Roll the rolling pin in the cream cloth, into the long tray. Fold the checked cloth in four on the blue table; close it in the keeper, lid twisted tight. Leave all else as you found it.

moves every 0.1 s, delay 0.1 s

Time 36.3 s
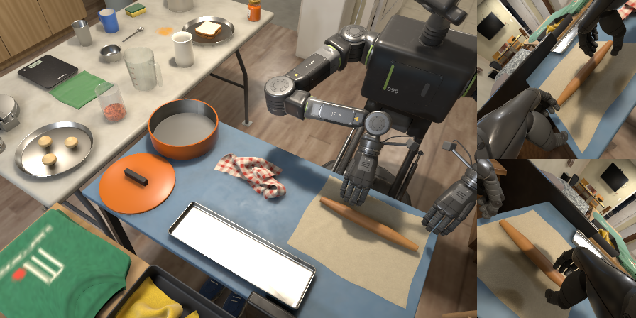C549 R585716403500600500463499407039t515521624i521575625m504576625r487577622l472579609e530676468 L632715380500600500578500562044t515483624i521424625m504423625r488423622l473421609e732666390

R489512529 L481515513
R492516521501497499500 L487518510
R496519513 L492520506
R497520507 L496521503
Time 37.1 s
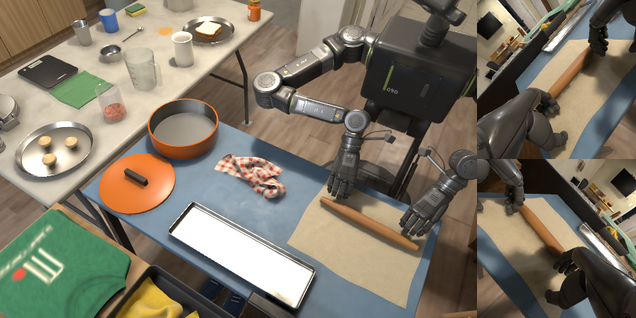C549 R581727415500600501471501404043t515518625i521576626m504576625r487577622l472579609e522682483 L625727385500600500578500562044t515483624i521424625m504423625r488423622l473421609e722673384

hold
R500501500 L500501500
R500505500 L499505500
R499508500 L499508500
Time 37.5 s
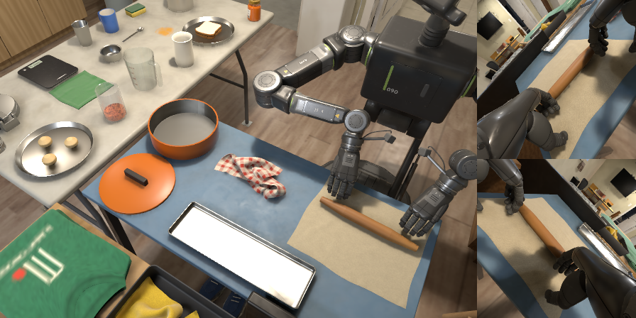C549 R581727415500600501471501404043t515518625i521576626m504576625r487577622l472579609e522682483 L625727385500600500578500562044t515483624i521424625m504423625r488423622l473421609e722673384

R499509500 L499509500
R499507500 L500506500
R500503501
R500501502500501500500 L500500501
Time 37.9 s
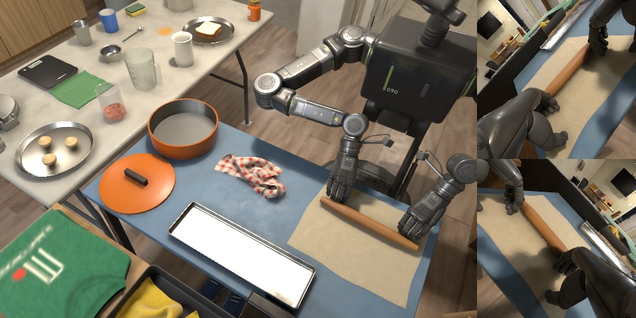C549 R580730414500600501471501404043t515518625i521576625m504576625r487577622l472579609e522684483 L624730385500600500578500562044t515483624i521424625m504423625r488423622l473421609e721674384

Rt500499500m501501500
hold
Ri500501500
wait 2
R500502501t499499499 L500501501i500499500
R500503501 L500502501
Rm499501501 L500503501
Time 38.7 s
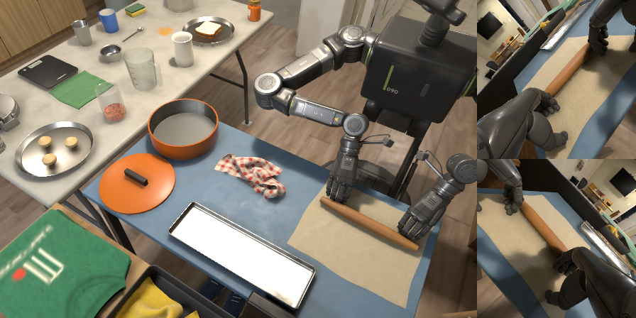C549 R580730414500600500470500405043t515517624i521576625m504576625r487577622l472579609e522684483 L624730385500600500578500562044t515483624i521424625m504424625r488423622l473421609e721675384

hold
R500503502t500500501
Ri500502500 Lt501500500
R500503502
Rt501500500 Lt501499500
Rm500502500 Li500499501
hold
R500504502500500500500 L500504501501500499500
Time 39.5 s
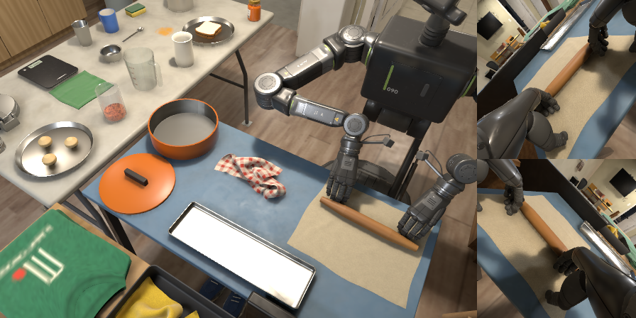C549 R581730414500600500470500405044t515518624i521577625m504576625r487577622l472579609e522684483 L624730385500600500578500562044t515483624i521424625m504424625r488423622l473421609e721675384

Rt501505500i500496500m500496500r500494499l500496500 Lt500495500i500505500m500505500r500505500l500505500
hold
Ri500496500m500496500r500494500l500496500 Lt500496500i500506500m500505500r500505500l500505500
Ri500496500m500496500r500495500l500496500 Lt500496500i500506500m500505500r500505500l500505500
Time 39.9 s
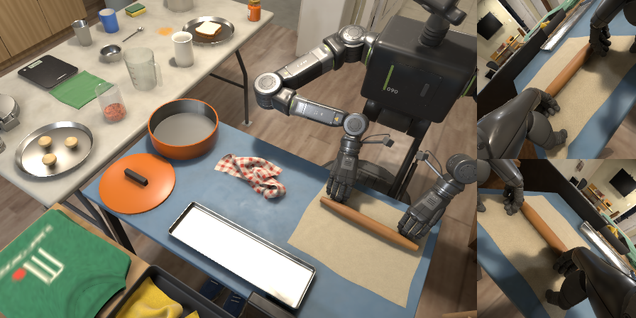C549 R581730414500600500470500405040t515519624i521575625m504574625r487572621l472575609e522684483 L624730385499600500578500562037t515479624i521426626m504428625r488427622l472426609e721675384

Rt500505500i500496500m500496500r500495500l500496500 Lt500496500i500506500m500505500r500505500l500505500
Ri500495500m500496500r500495500l500495500 Lt500496500i500507500m500505500r500505500l500505500
Rt500505500m500496500r500495500l500495500 Lt500496500i500502499m500505500r500505500l500505500
Rt501506500i500495500m500496500r500495500l500495500 Lt500496500m500505500r500505500l500505500
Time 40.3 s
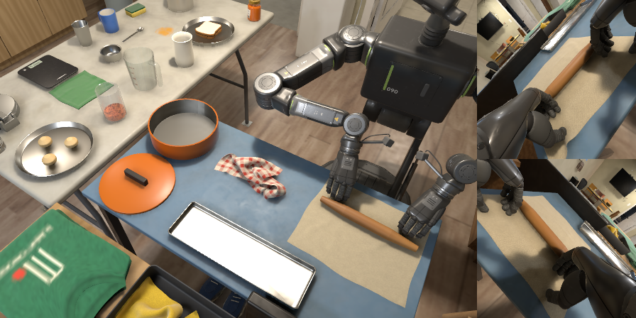C549 R581730414500600500470500405035t514520625i521572625m504569625r487565622l472570609e522684483 L624730385499600500578501562028t515475624i521429626m504434625r488433622l472432609e721675384

Rt501506500i500495500m500496500r500495500l500494500 Lt500496500m500505500r500505500l500505500
Rt501507500i500494500m500496501r500495500l501494500 Lt500496500i501500500m500505500r500505500l500505500
Rt501507500i500494500m500496501r500495500l501494500 L501504500t500496500i500499500m500505500r500505500l500505500
R499505501t500507500i500493500m500495500r500495500l500494500 Lt500495500m500505500r500505500l500505500
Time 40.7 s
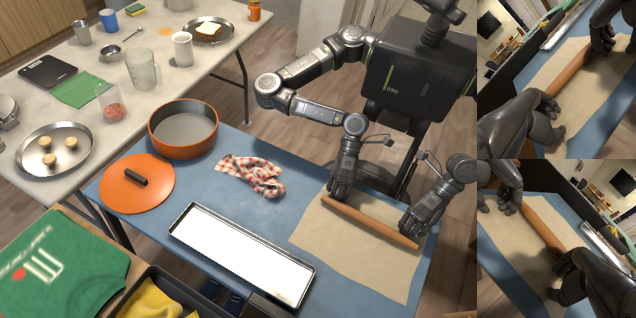C549 R581730414500600500470500404027t515524625i521568626m504564626r487559622l472562610e522684483 L624730385500600500578500562022t515472625i521430625m504440625r488440622l472438609e721675384

Rt500507499i500493499m500494499r500495500l500494500 Lt500494500m500505500r500505500l500505500
Rt500508499i499492499m500494499r500495500l500494500 Lt500493500m500505500r500505500l500505500
Ri499493499m500495500r500495500l500494500 Lt500492499i500499500m500505500r500506500l500506500
Rt501506500i500494500m500496501r500494500l500494500 Lt500491499m500505500r500506500l501506500
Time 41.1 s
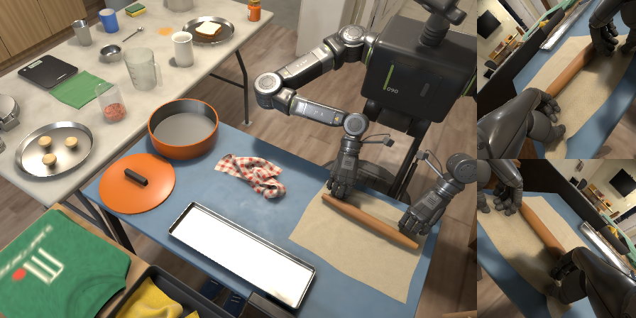C549 R581730414500600500470500404014t514529625i521561626m504557625r487553622l472555610e522684483 L624730385501600501578499562017t515469625i521429625m504445626r488446622l472445609e721674384

Rt501507500i500495500m500496500l500495499 Lt500491499m500505500r500506500l501505500
Rt501507500i500494500m500495500 Lt500491499m500506499
Rt500509499i500493499m500494499 Lt500491499i500499500
Rt500510499i500493499m500495500 Lt500491499
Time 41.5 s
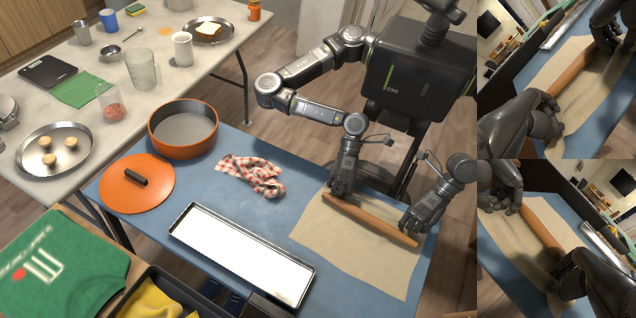C549 R581730415500600500470500404006t515532626i521555626m504551625r487548622l472549609e522684483 L624730385501600501578499562010t515464625i521428625m504451625r488453622l473451609e721674384

Rt500510499i500494499m500496500 Lt500490499m500501500
Rt500509499i500495499 Lm500501500
Rt500511499 Lt501489497i500502500r500492500l499495500
Rt501513496m501497498 Lt502478491i500509498m500505497l500493500
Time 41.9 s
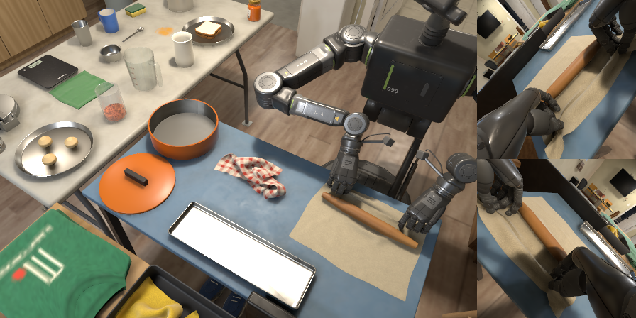C549 R581730415500600500470500404000t514536626i522549625m504548626r487547622l472549609e522684483 L624730386501600501578499562007t514461626i521427625m504452626r488453622l473451609e721674384

Rt503525491i498490496m501494497 Lt504468485i500514497m501508496
Rt504538484i497482492m501491495 Lt503471485i500513497m501508496
Rt505540482i497481491m501490494 Lt501484490
Lt501488493
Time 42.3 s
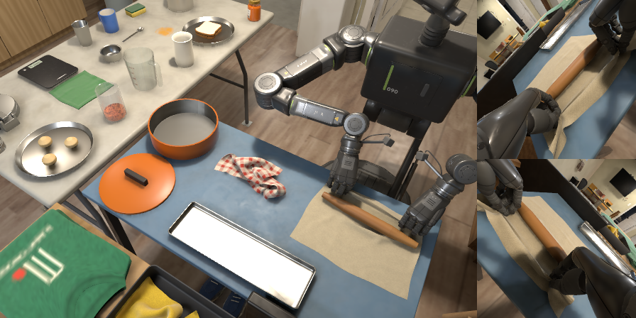C549 R581730414500600500470500404000t514538626i521549625m503548626r487547622l472549609e522684483 L624731385500600500578499562000t517440618i521434624m505458623r488445622l473444609e721675384

Lr500501500
Rm503491495 Li499510497
Lt502488493
hold
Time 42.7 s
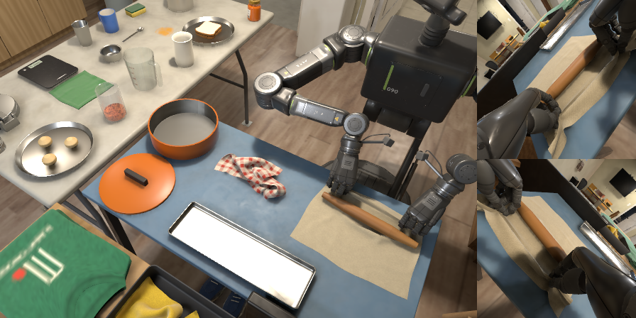C549 R581730414500600500470500404000t515539626i522549625m506548626r487547622l472549609e522684483 L624731385500600500578500562000t516439618i521434624m505459622r488446622l473444609e721675384

hold
R499499500 L499498499
R498493498 L497492497
R497486495 L495486495
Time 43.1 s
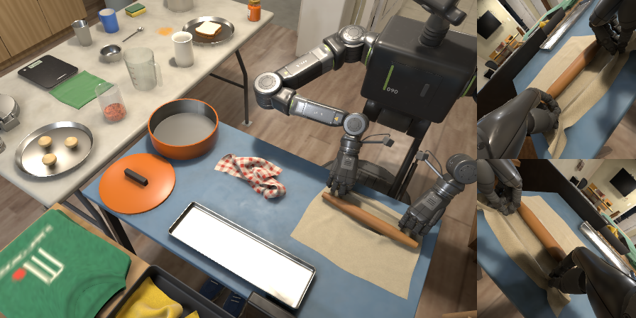C549 R580730414500600500470500405000t516539626i522549625m508548626r487547622l472549609e522684483 L624730385501600501578499562000t516438617i521433624m505459622r488446622l473444609e721675384

R496482495 L495482494
R495481494 L495481494
R496485495 L496485495
R498492498 L497492498t502490493m500499499
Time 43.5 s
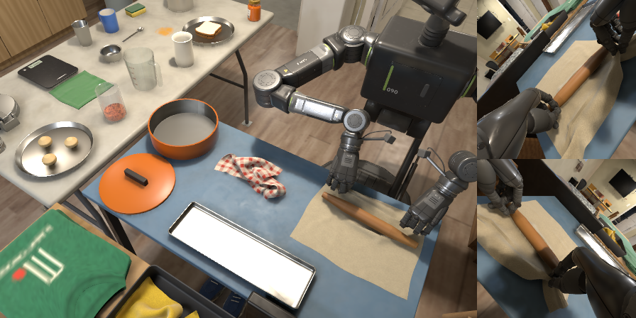C549 R579723411500600500470500405000t516539626i523549625m508548626r487547622l472549609e521681482 L622724382501600501578499562000t516438617i521433624m505459622r488446622l473444609e720672383

R499497500
Lm500499499
R500499501 L500499501t502495496i499508498m500498500
Lt500503501i500503500m500496502
L500499501t499511504i500499501m500495503
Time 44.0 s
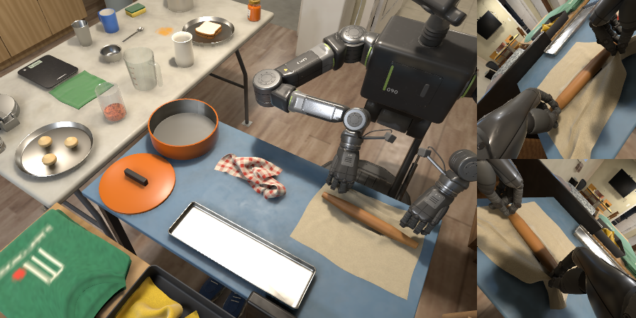C549 R578722411500600500470500405000t516539626i523549625m508548626r487547622l472549609e521680482 L621723381501600501578499562000t516438617i521433624m504457621r488446622l473444609e719672383

Lt498519507i500500502m499493504r500503500l500503500
Li500502501
Li500505500
Lt498505502i500507500
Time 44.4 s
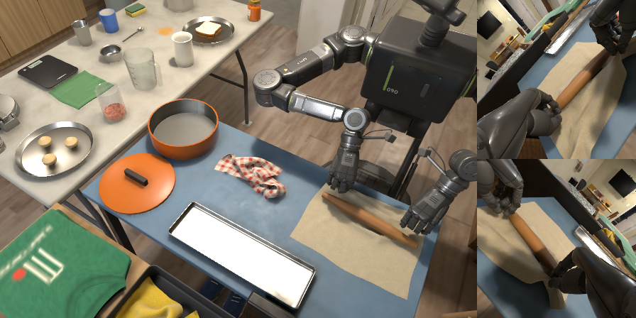C549 R578722411500600500470500405000t516539626i523549625m508548626r487547622l472549609e521680482 L621723381501600501578499562000t516452622i521433626m504452624r488448622l473446609e719671383

Li500506500
Li500507500
Li500507499
Li500507499
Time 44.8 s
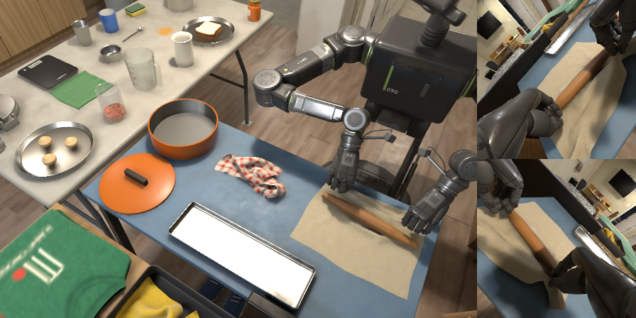C549 R578722411500600500470500405000t516539626i523549625m508548626r487547622l472549609e521680482 L621723381501600501578499562000t515457624i521441626m504450625r488449622l473447609e719671383

Lt499500499
Lt500488494i499507497m501503498
Lt500488495
L501499502t500494498i499501499m500498500r500496500l499497500
L502499504t500511501i500490501m500487501r500488501l497487501
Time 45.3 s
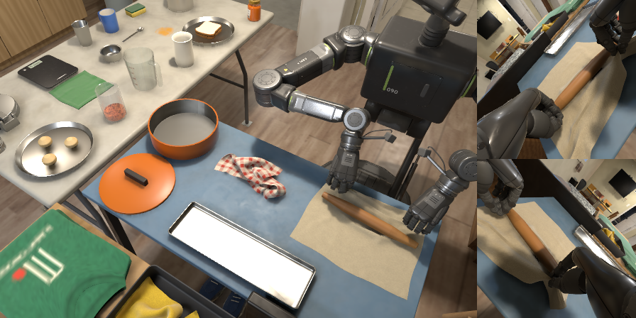C549 R578722411500600500470500405000t516539626i523549625m508548626r487547622l472549609e521680482 L621723381501600501578499562000t515455623i521446625m504450625r488449622l473447609e719672383

L502500505t499525502i500481501m500474503r500476501l499482501
L502500505t499527501i500480500m500481500r500482500l501481500
L502500505t500518500m500487499r500491499l502488499
L502500505r500495499l501492499
